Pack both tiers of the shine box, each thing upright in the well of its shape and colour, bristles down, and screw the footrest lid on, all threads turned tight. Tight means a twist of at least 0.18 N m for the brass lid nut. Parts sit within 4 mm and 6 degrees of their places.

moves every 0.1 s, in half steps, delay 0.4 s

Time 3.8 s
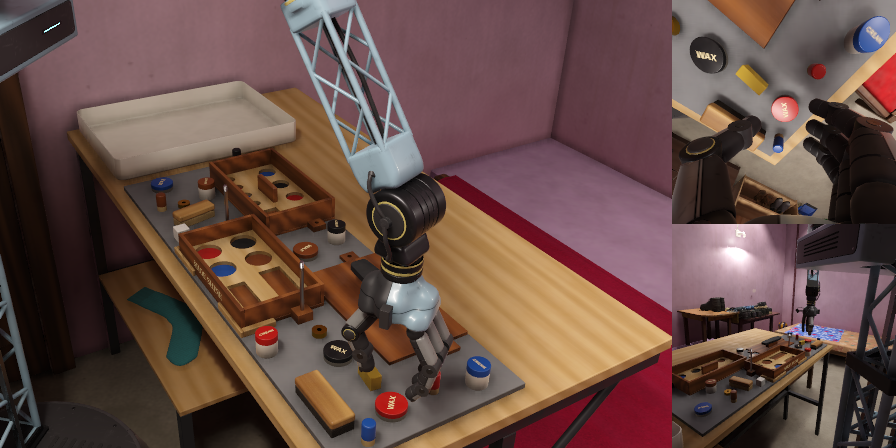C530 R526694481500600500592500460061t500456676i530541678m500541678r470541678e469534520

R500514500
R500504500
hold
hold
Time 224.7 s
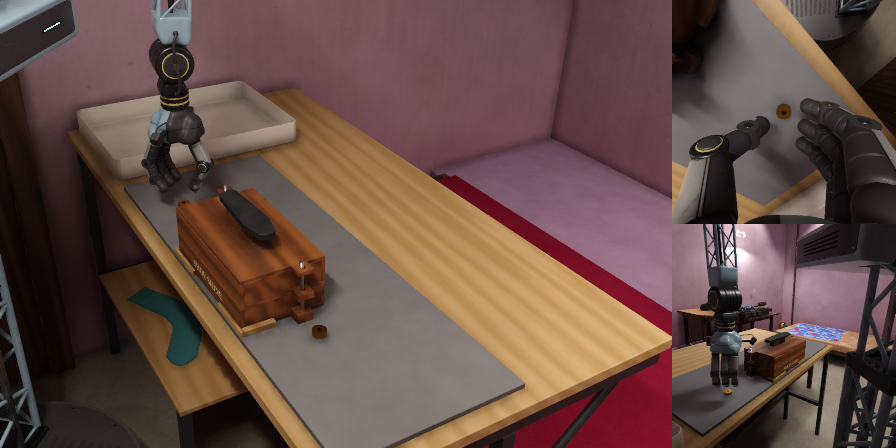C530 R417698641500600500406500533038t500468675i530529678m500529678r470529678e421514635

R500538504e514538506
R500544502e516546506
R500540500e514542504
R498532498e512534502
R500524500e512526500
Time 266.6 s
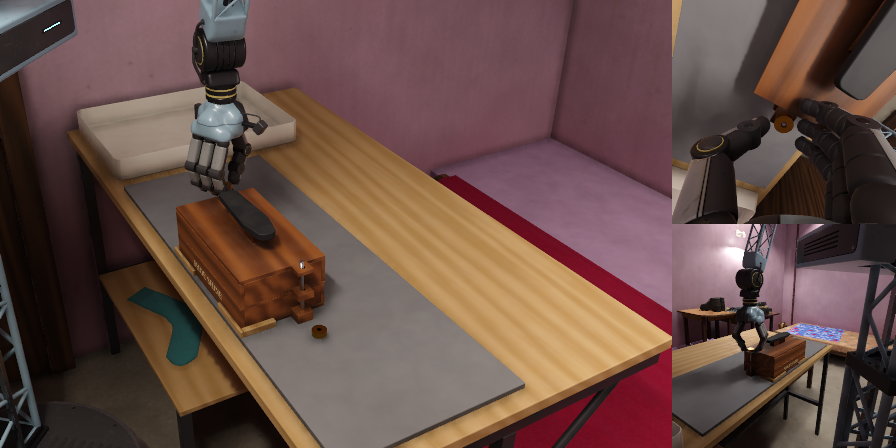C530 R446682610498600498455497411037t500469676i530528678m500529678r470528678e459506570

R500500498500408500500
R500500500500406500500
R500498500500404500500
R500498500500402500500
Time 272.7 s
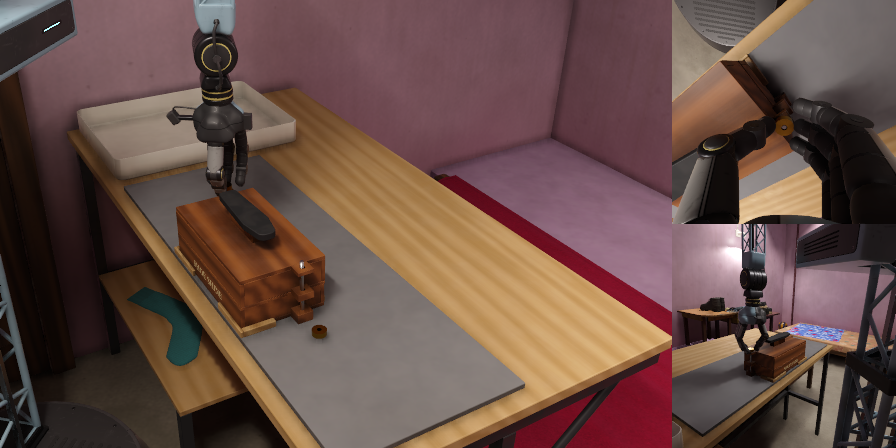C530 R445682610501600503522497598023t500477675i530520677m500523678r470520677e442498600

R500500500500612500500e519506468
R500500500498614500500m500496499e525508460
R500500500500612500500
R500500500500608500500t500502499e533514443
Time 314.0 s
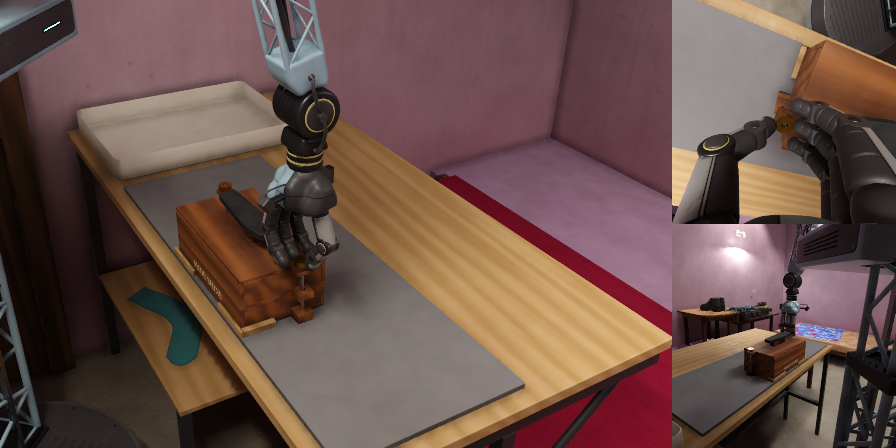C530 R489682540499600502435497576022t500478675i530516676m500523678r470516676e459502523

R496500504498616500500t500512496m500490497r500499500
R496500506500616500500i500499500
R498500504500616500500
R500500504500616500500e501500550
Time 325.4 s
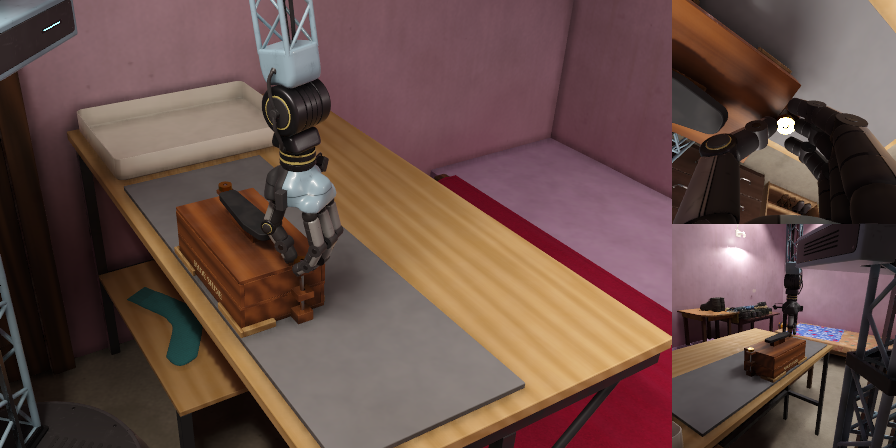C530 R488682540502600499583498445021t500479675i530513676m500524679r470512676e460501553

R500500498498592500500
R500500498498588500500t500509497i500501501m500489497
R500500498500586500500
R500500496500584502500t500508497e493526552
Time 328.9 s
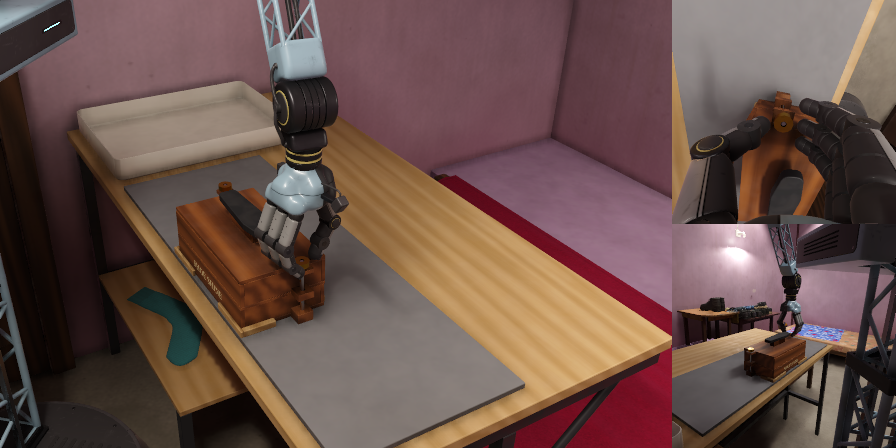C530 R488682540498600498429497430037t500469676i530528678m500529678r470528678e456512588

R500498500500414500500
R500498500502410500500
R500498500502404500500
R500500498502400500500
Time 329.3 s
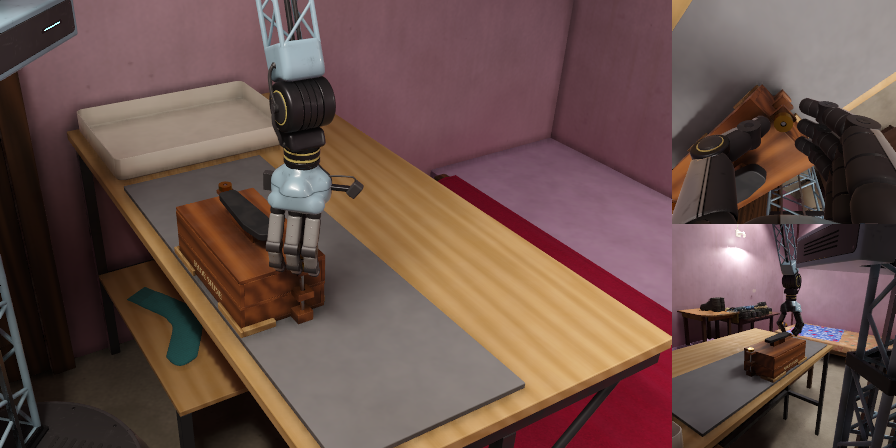C530 R488682540499600497487497401037t500469676i530528678m500529678r470528678e457508579

R500500500502394500500
R500500500502390500500
R500500500500388500500
R500500500500386500500
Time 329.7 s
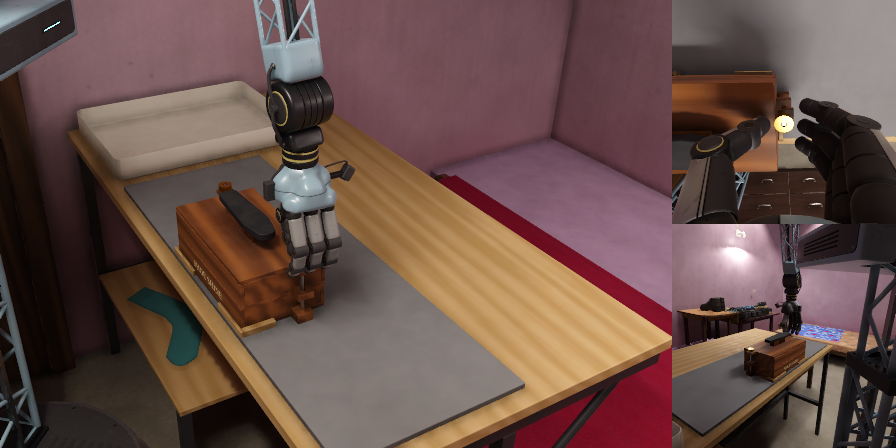C530 R488681540501600498555497416037t500469676i530528678m500529678r470528678e459503566

R500500500502386500500
R498500498502388500500
R500498498502388500500
R500498500502386500500
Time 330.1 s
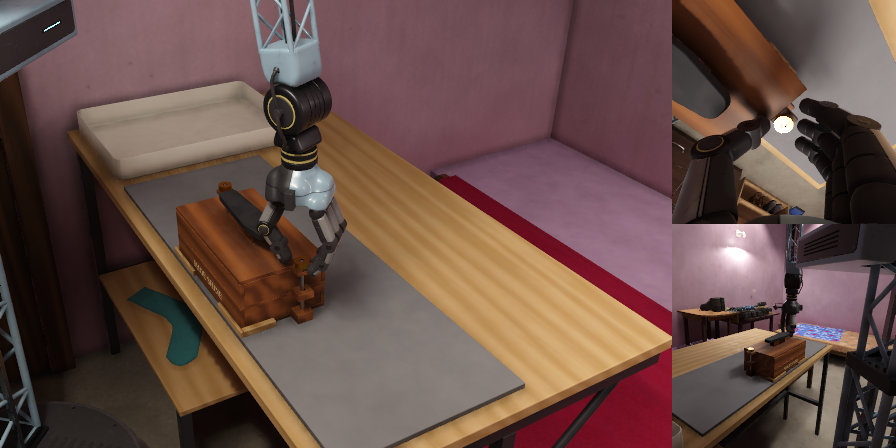C530 R489681540502600499597497476037t500469676i530528678m500529678r470528678e459501552

R500500502500386500500
R500500500500388500500
R498500500500388500500e500504470
R498500498502386500500
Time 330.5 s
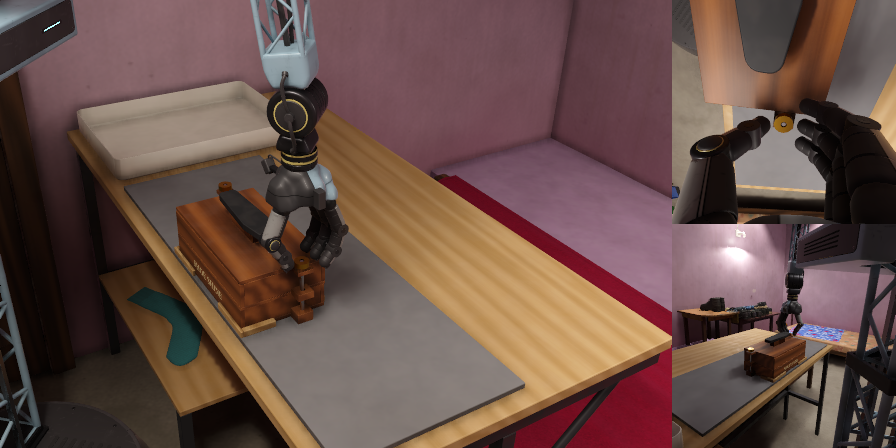C530 R489681540502600502574497568037t500469676i530528678m500529678r470528678e459500541

R500500498502386502500
R502500498500388500500e497504468
R502502498500388500500
R500504500500386500500
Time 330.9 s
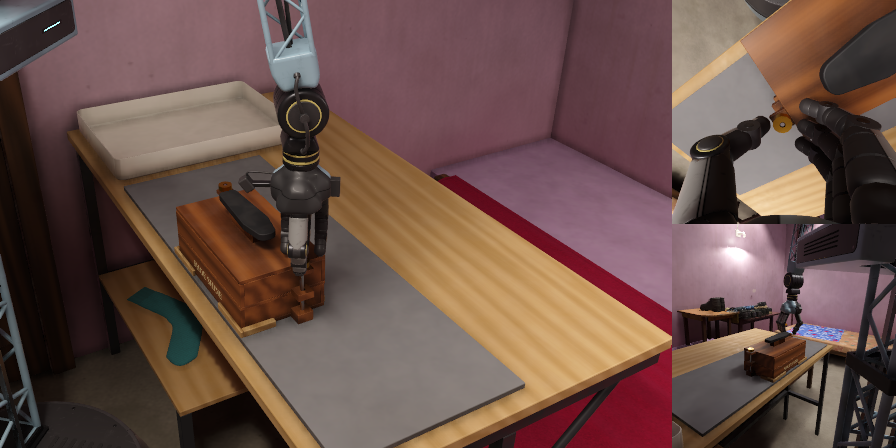C530 R489681540500600502506498600037t500469676i530528678m500529678r470528678e459500534

R500504500502386500500e499512462
R502502500502402500500
R502500500500446500500
R500500500500484500500
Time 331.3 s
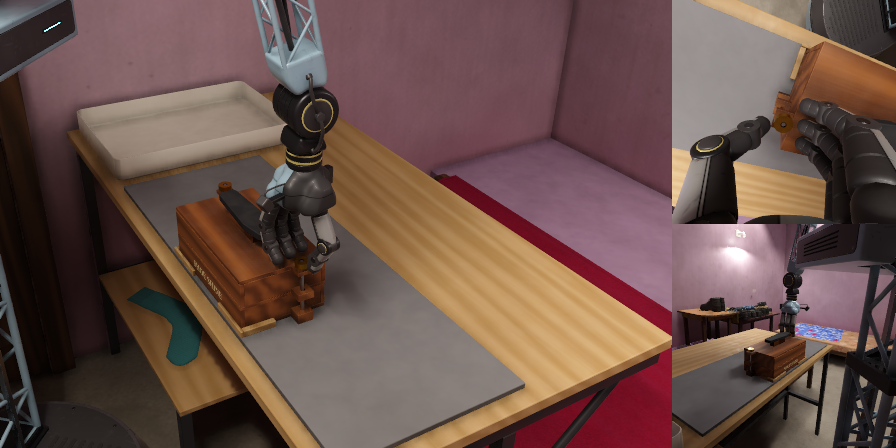C530 R489682540498600501420497560037t500469676i530528678m500529678r470528678e459502525

hold
hold
Rt500502500i500498500m500497500r500498500
Rt500505500i500495500m500494500r500494500
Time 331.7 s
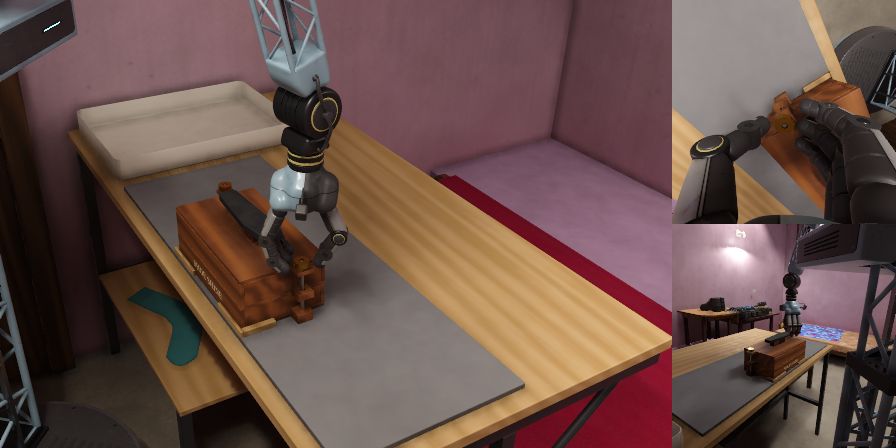C530 R489682540497600500400497506037t500469676i530528678m500529678r470528678e458504518

Rt500509500i500491500m500491500r500491500
Rt500510500i500495500m500495500r500495500
Rt500504500i500496500m500499500r500495500
Rt500501500i500501500m500498499r500500501
Rt500503499i500499500m500495499r500498500
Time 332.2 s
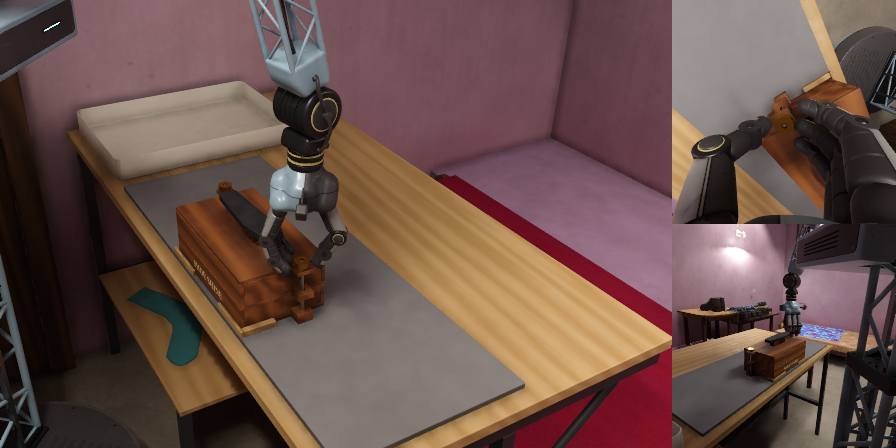C530 R489682540497600500400497507030t500472676i530526678m500525678r470525678e458504518

Rt500507497i500497499m500493498r500497499
R500502500500514500500t500509496i500495499m500492498r500496498
R498502500500558500500i500496499
R498500500500598500500t500509497i500497499m500492498r500497499
R496500500498614500500
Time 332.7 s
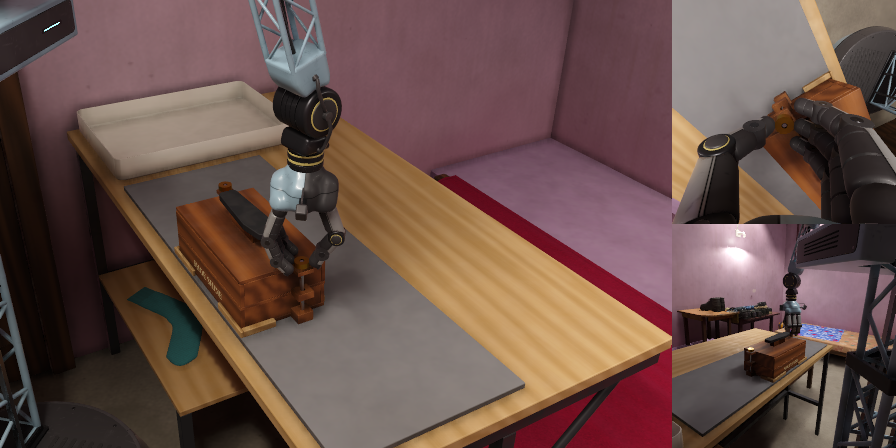C530 R489682540497600500400497507025t500476676i530521678m500523679r470520678e458504518

R496500500498616500500
R496500502498614500500
R496500502500614500500
R498500502500616500500
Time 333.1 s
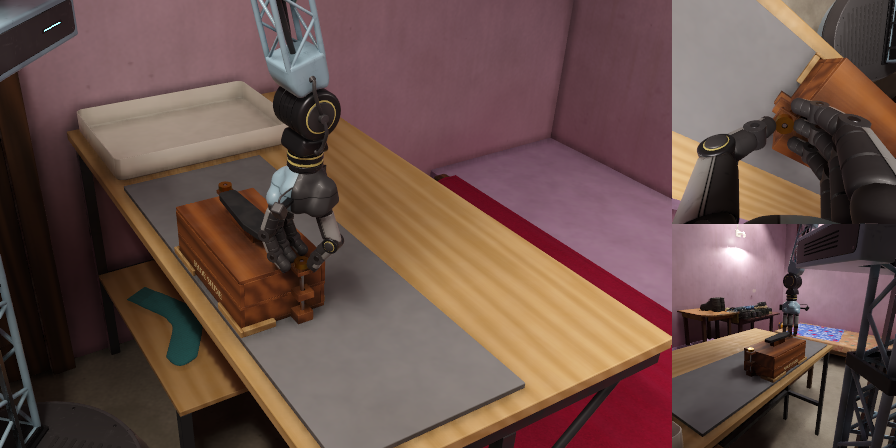C530 R489682540498600502411497546023t500477675i530517677m500523679r470517677e459503522

R498500502500616500500
R498500502498616500500
R498500502498614500500m500491497
R498500504500614500500
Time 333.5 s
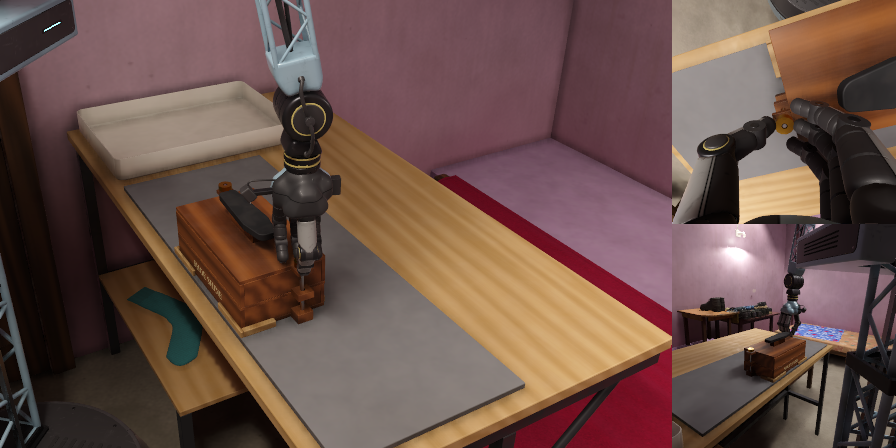C530 R489682540500600503489497599023t500477675i530516676m500523679r470515676e459501530

R500500502500614500500
R502500502500614500500e501500550
R502500498498616500500
R500500500498624500500
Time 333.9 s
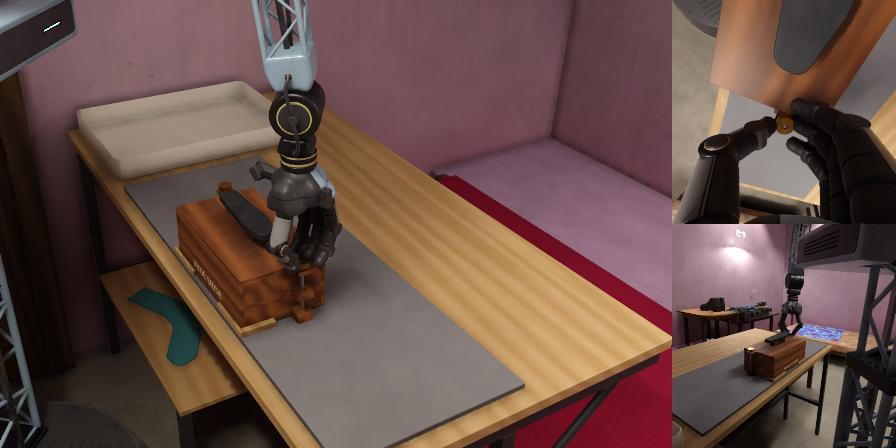C530 R488682540502600502570497572022t500478675i530516676m500523679r470515676e460501538

R500500504498618500500
R500502502500614500500
R500504498500612500500
R500502500498606500500
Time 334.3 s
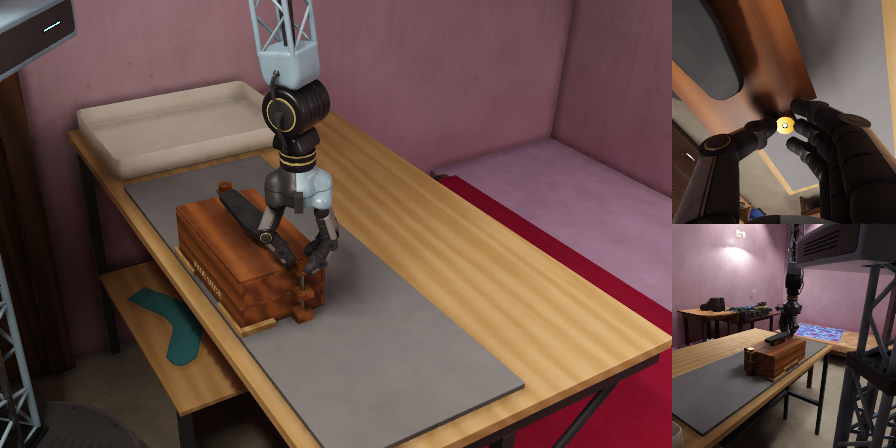C530 R488682540502600500600498492021t500479675i530516676m500523679r470515676e460501548

R502502502498600500500
R504502502498596500500
R504504500500590500500
R502502500500586500500
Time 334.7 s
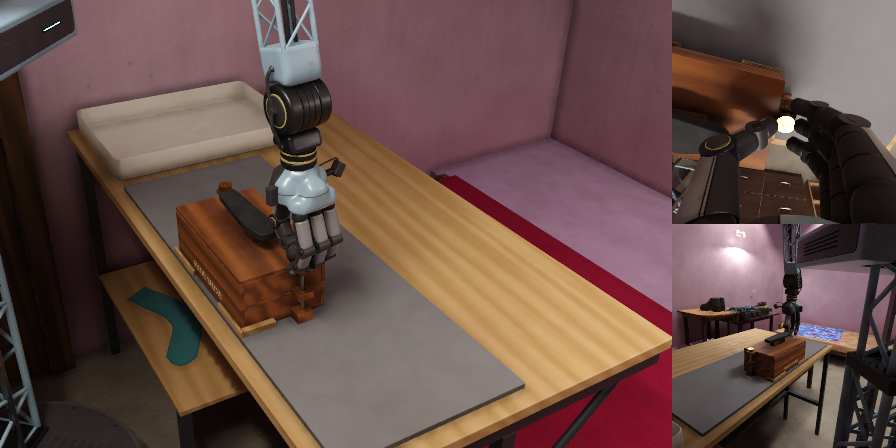C530 R488682540502600499567498425021t500480674i530516676m500524679r470515676e459502560

R500502498498586502500
R500504498498586502500e493530558
R502504498498584500500
R500504496498584500500
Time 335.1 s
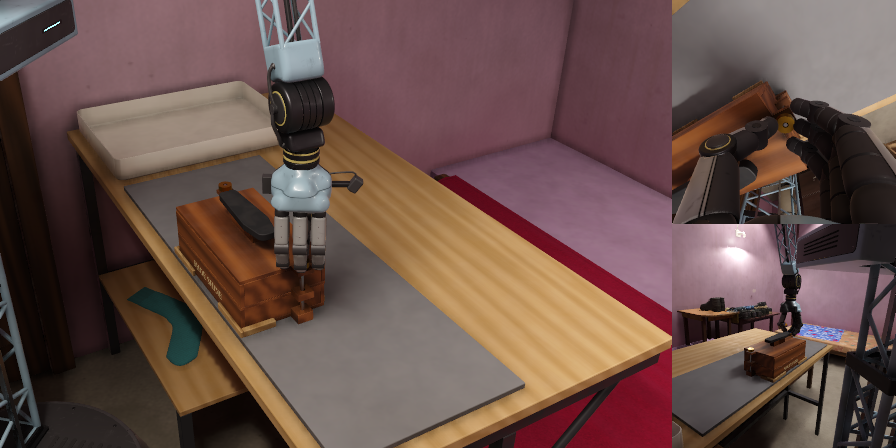C530 R489682540500600498491498400021t500480674i530516676m500523678r470515676e458506575

R498504496500584500500t500504499m500489497e495522536
R498504498500584502500
R498504498500584502500
R498504494498574502500
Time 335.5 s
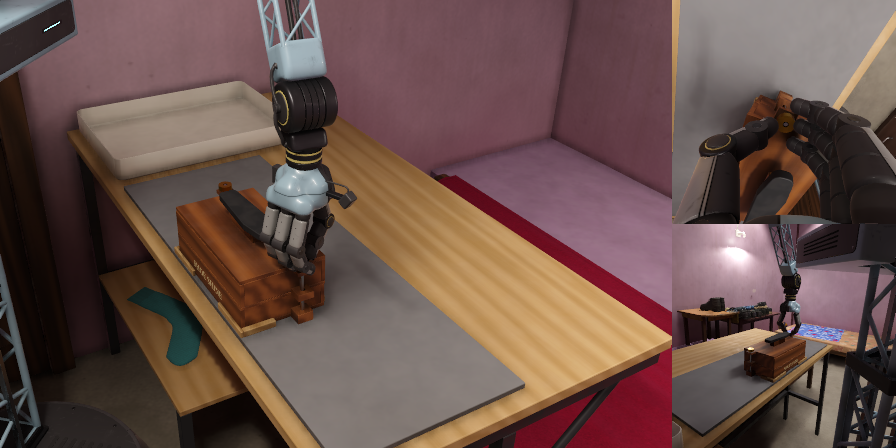C530 R489682540499600498438498421020t500480674i530516676m500523678r470515676e456511586

R498504494498542502500
hold
R496504500500500500500
hold
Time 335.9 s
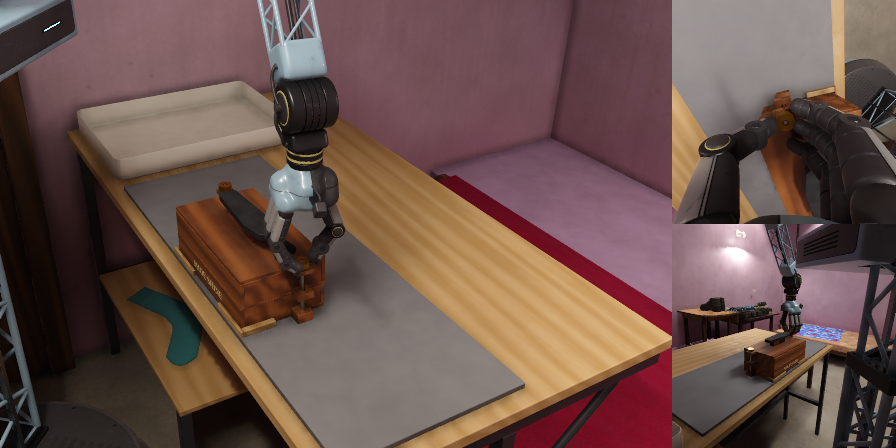C530 R489682540498600500403498474020t500479675i530516676m500523678r470515676e455515592

R498504498
Rt500504499m500494498
Rt500501500m500498500
Rt500499500i500501500m500501500
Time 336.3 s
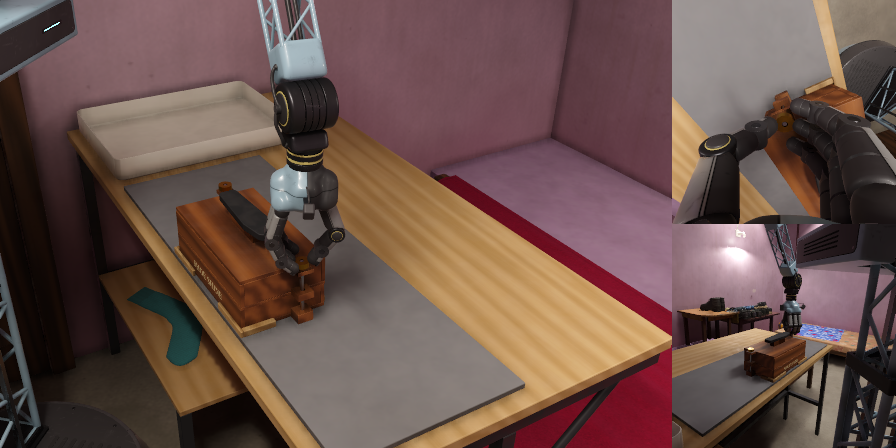C530 R489682540498600500400498494020t500479675i530516676m500522678r470515676e455516593

Rr500501500
Rt500499500i500502500m500501500r500502500
Rt500499500i500502500
Rt500496500i500504500m500503500r500505500
Rt500491500i500509501m500507499r500511501
R498500500t500489500i500509501m500505499r500511501
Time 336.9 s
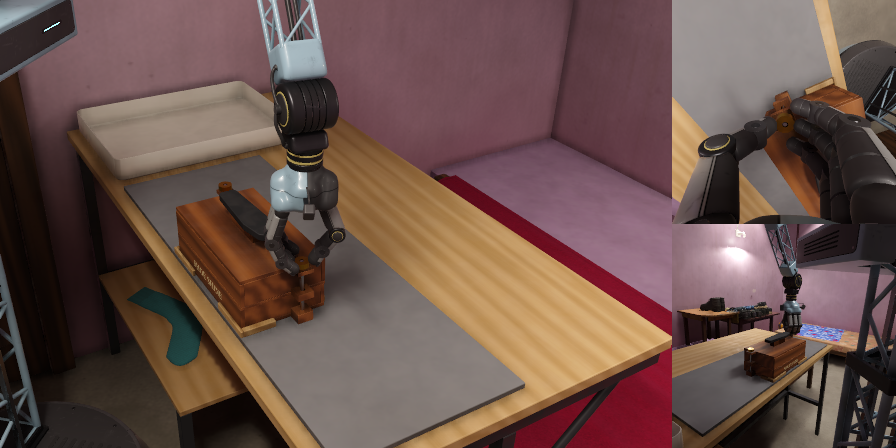C530 R489682540498600500400498493022t500478675i530517676m500524679r470515676e455516593

Rt500493500i500508501r500509501
Rt500497501
Rt500500501
R500496500
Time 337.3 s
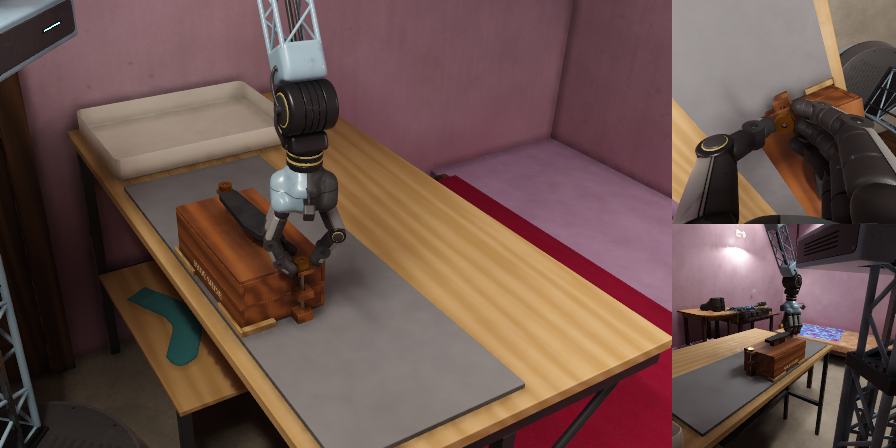C530 R489682540498600500400498493029t500474675i530521677m500527679r470520677e455517593

R500482500t500501500
R500462500e484476512
R500444500500500498500e476458512
R498436500e474448506
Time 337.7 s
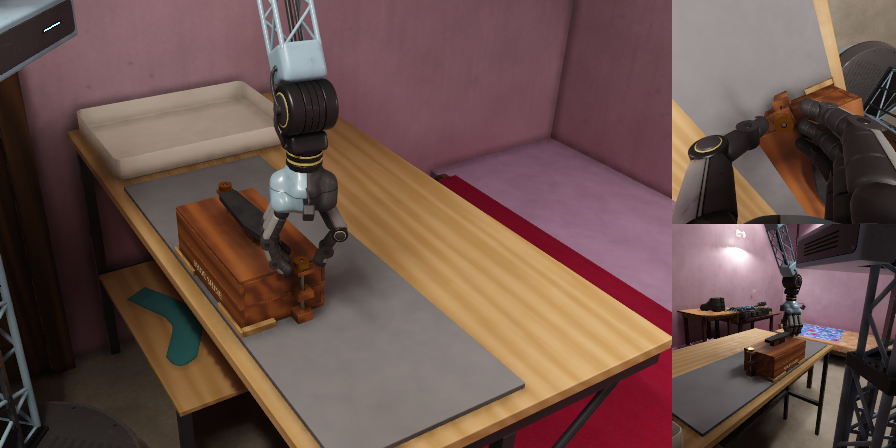C530 R488682540498600500400498493039t500467675i530528677m500529678r470528677e455516593

R498440498500500498500e474450504
R500454500500500498500e480464504
R500476500e488482504
Re498498500
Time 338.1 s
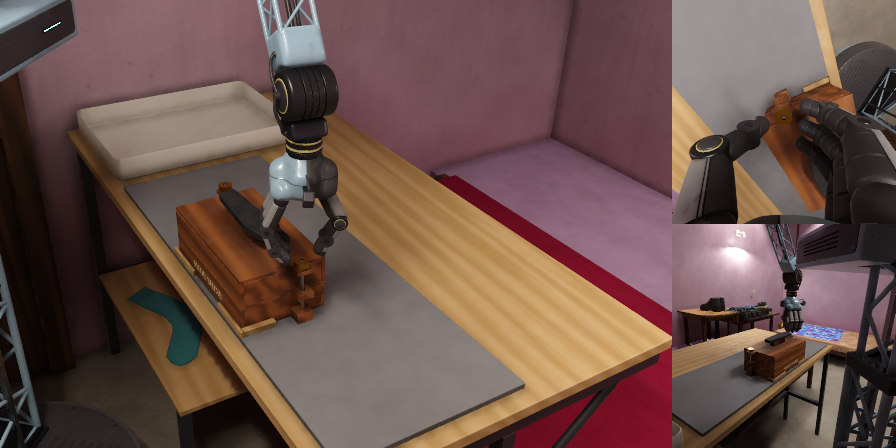C530 R489676540498600500400498493038t500468676i530529677m500530678r470529678e452511595

hold
hold
hold
Rt500499501i500503501m500501501r500503501
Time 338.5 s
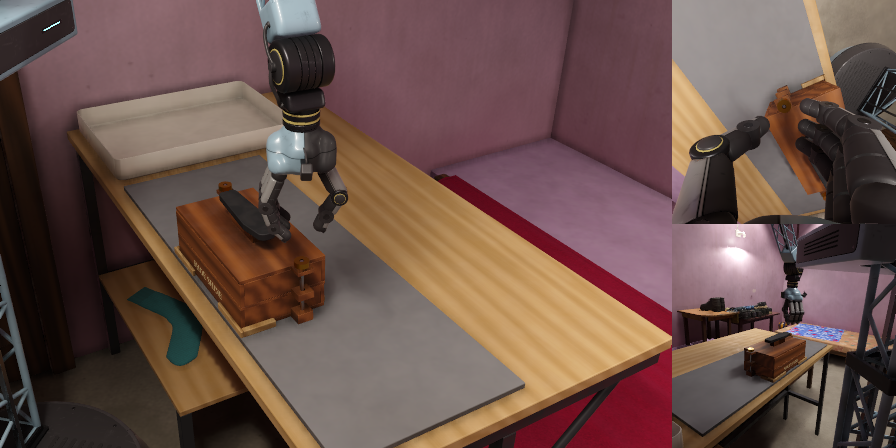C530 R488664540500600500400500493038t500468676i530529677m500530678r470529678e448502595

Rt500488504i500519504m500512504r500519504
Rt500467506i500548504m500533505r500548504
Rt500454503i500580487m500548502r500579487
Rt500452498i500570481m500547497r500570481
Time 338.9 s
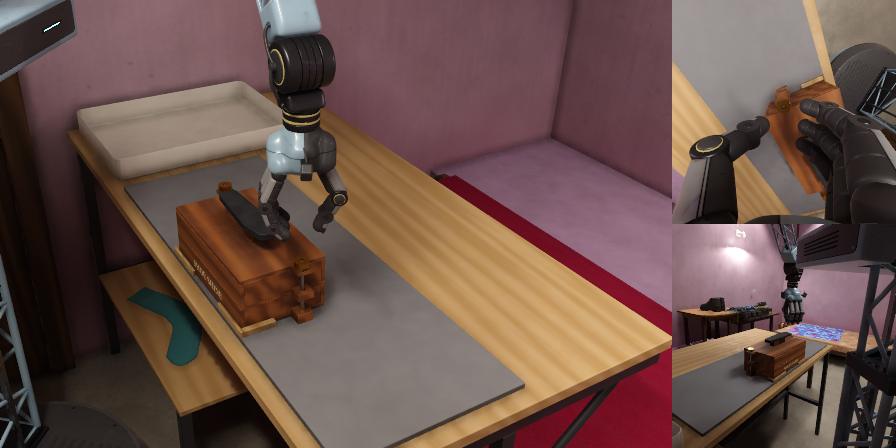C530 R488665540500600500400500493038t500468676i530529678m500530678r470529678e448503595

Ri500542482m500532494r500542482
Ri500516490r500516490
Rt500488496i500512490m500506498r500512490
Rt500494497
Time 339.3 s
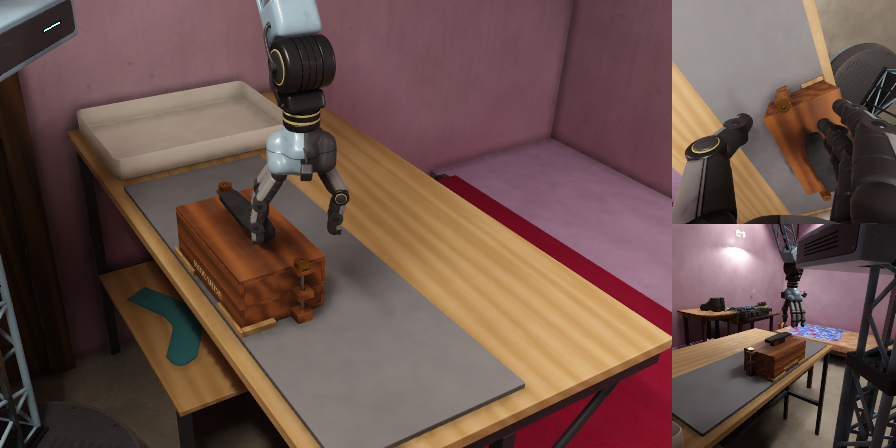C530 R488665540500600500400500493092t500443682i530574682m500558684r470574682e448503595

R500498500500490498500t500499498m500497500
R500494500500460498500t500506499m500493500
R500490500500434500500t500508499m500490500e500480478
R500488500502422500500t500510499m500490499e500478476
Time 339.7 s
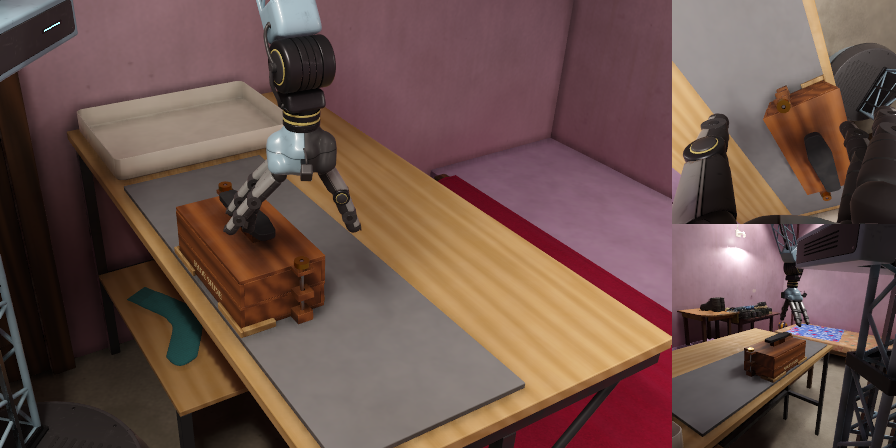C530 R488665540500600500400500493153t500409677i530620661m500590678r470620661e448503595

R500490500502426500500t500510500m500490500e500478474
R500492498500442500500t500509500m500490500e500480476
R500494500500458500500t500508500m500489500
R498496500500478500500t500506500m500489500
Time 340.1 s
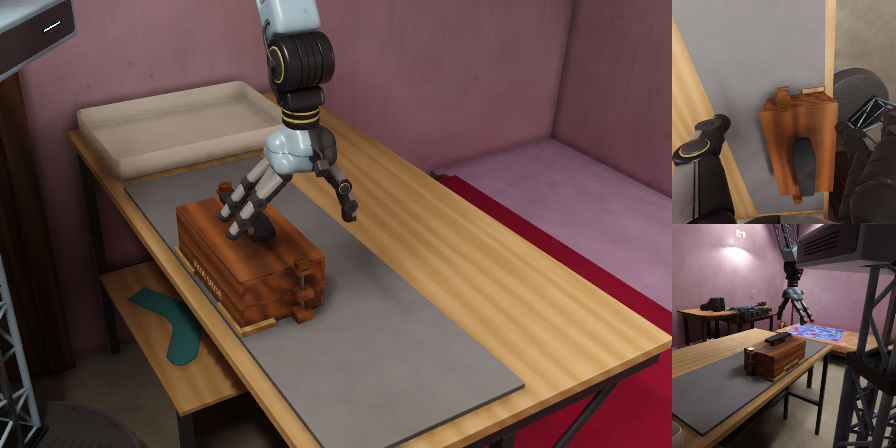C530 R488664540500600500406500466146t500414676i530624657m500583678r470624657e448500592

R498500500500484500500t500506500m500488500
R500504500500462500500t500507499m500489500
R500508500500440500500t500508499m500488500
R500510498500428500500t500508499m500488500
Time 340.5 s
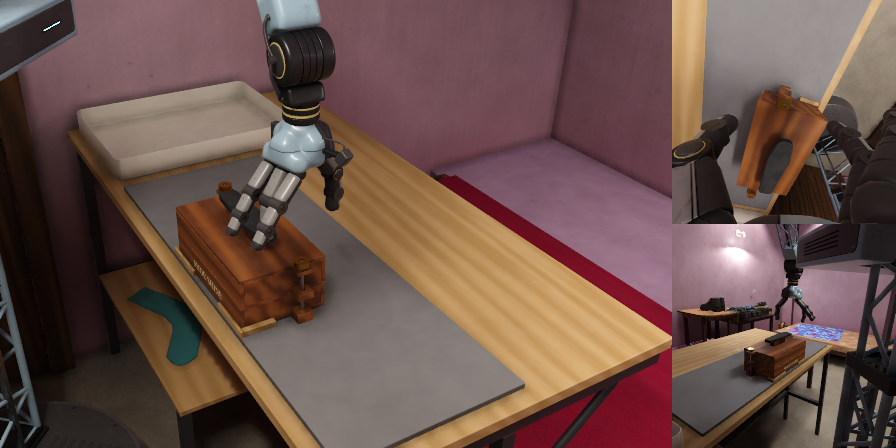C530 R488662540500600500432500427123t500424676i530624657m500570678r470624657e448495587

R498510500502424500500t500509500m500488500e509492460
R498510500502422500500t500509500m500488500e509492458
R500512500500422500500t500510500m500488500e509492454
R500510500500422500500t500510500m500488500e507492452
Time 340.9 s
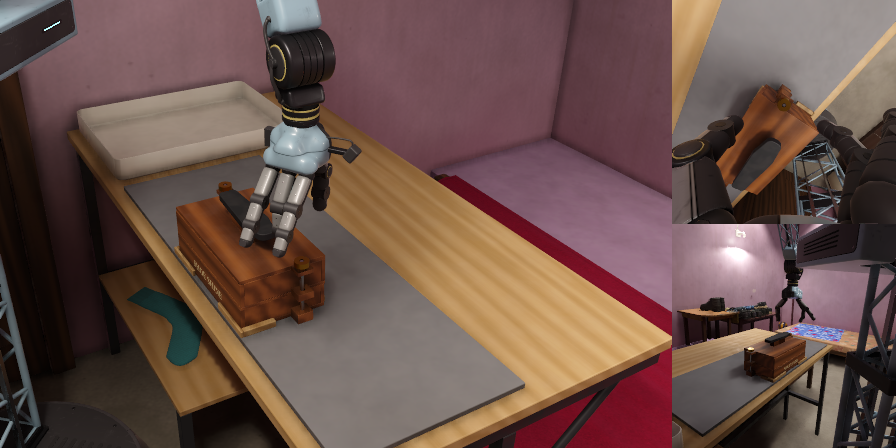C530 R488663540500600500455500410102t500432676i530624657m500557678r470624657e449494583

R498510500502422500500t500510500m500488500e507492452
R498510500502422500500t500510500m500495500
R500510500500422500500t500510500m500495500
R500510500500422500500t500511500m500497500
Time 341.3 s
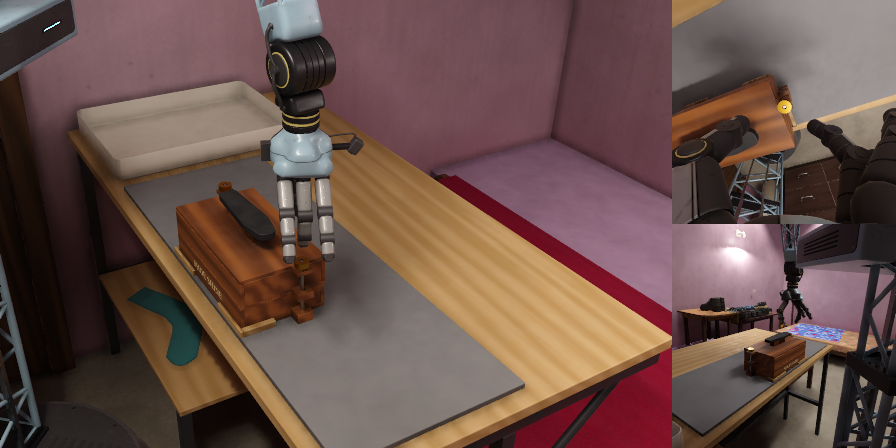C530 R488666540500600500522500402075t500443676i530624657m500541678r470624657e451492573

R498510500502422500500t500512500
R498510498502424500500t500512500
R500510498502424500500t500501499i500500501m500496499
R500512500500422500500t500501500m500499500
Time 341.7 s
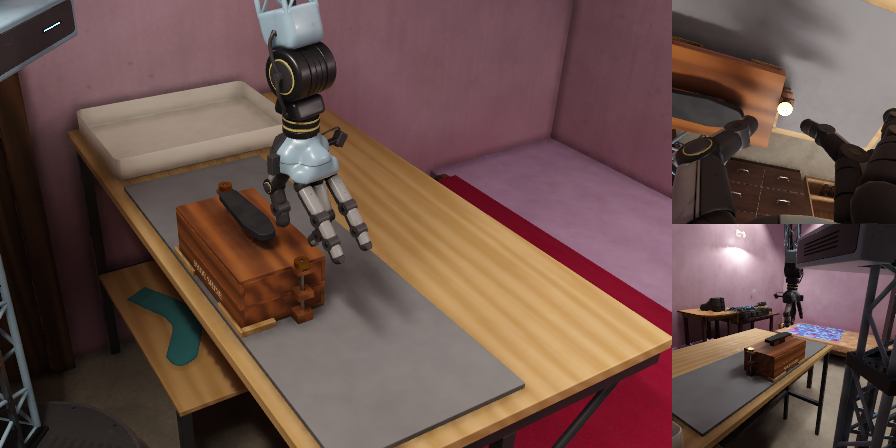C530 R488668540500600500574500432056t500453676i530624657m500532678r470624657e452491564

R500512500500422500500t500502500
R498510500502422500500t500504500m500501500
R500510498502422500500t500505500m500501500
R500510498500424500500t500501500m500498500
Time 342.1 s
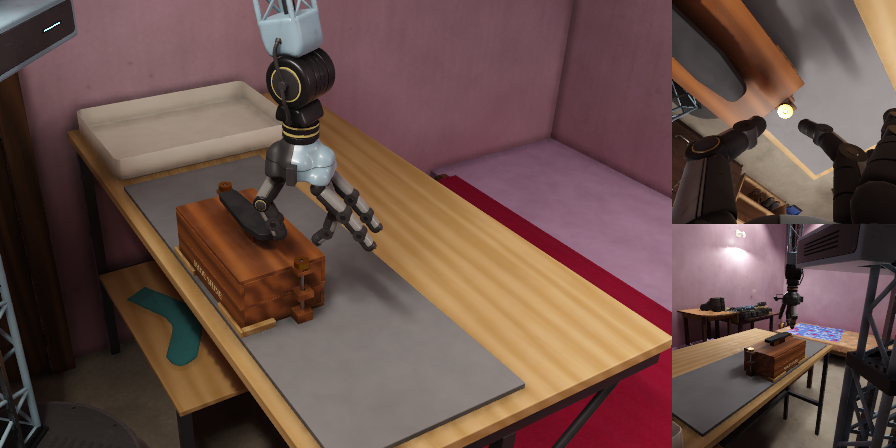C530 R488670540500600500599500486043t500463676i530625657m500529678r470624657e454491554

R500510500500424500500m500501500
R500510500502422500500t500501500
R500510498502432500500t500502500
R500506498500464500500
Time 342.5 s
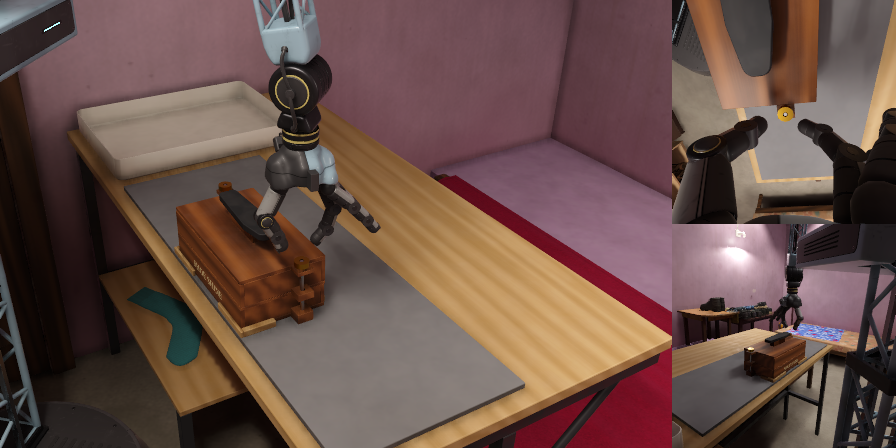C530 R488673540500600500589500546041t500466676i530624657m500529678r470624657e455493546

hold
R498498502500500500500
hold
R500500498
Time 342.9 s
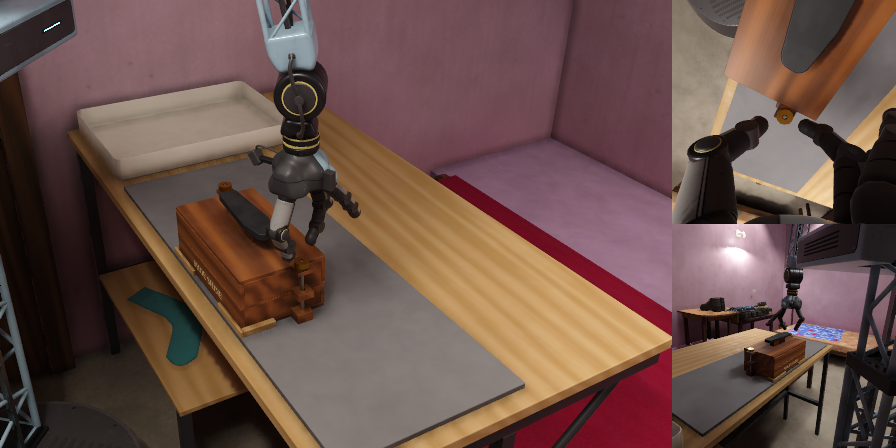C530 R488675540500600500553500585040t500467676i530624657m500530678r470624657e456494540

hold
hold
hold
R502522500502500498500
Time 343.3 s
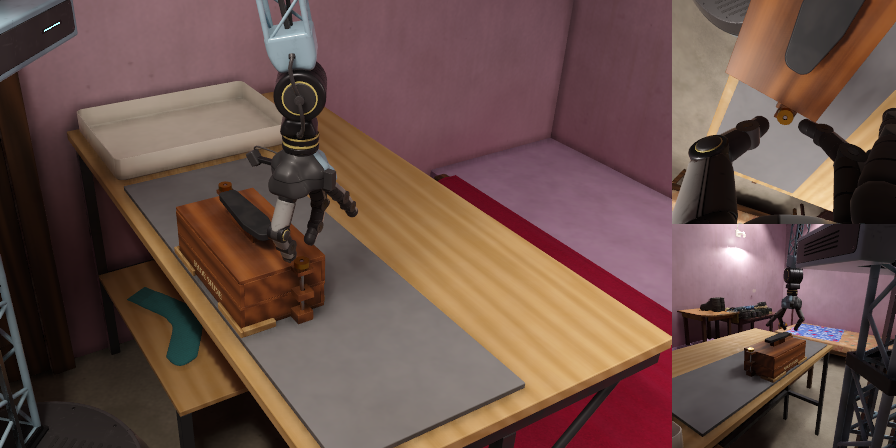C530 R488675540500600500552500585040t500468676i530624657m500530678r470624657e456494540

R504542502504500496500
R502542500504500498500
R500528500
R500512500
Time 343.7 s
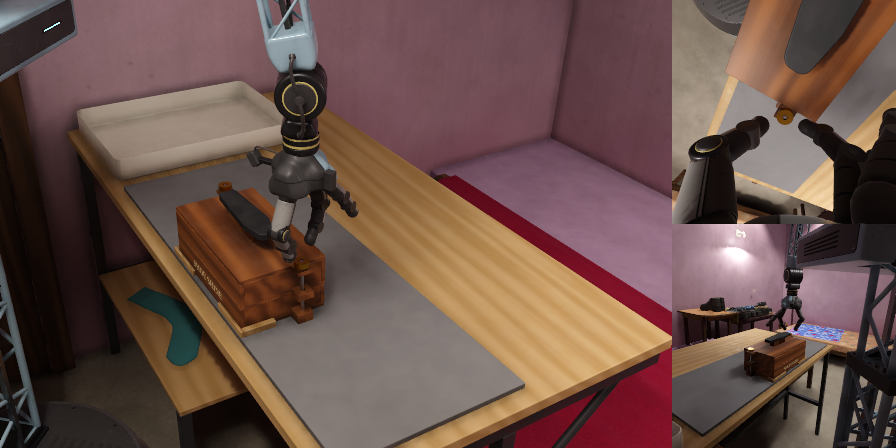C530 R488675540500600500552500585040t500468676i530624657m500530678r470624657e456495540

hold
hold
R498504498m500501501
hold
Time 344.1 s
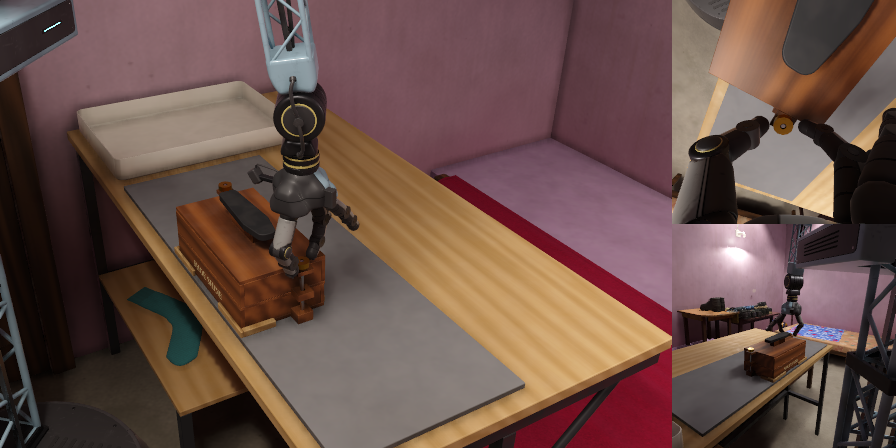C530 R489683540501600502552497585039t500468676i530624657m500529677r470624657e460501537

hold
Rm500501502
hold
hold
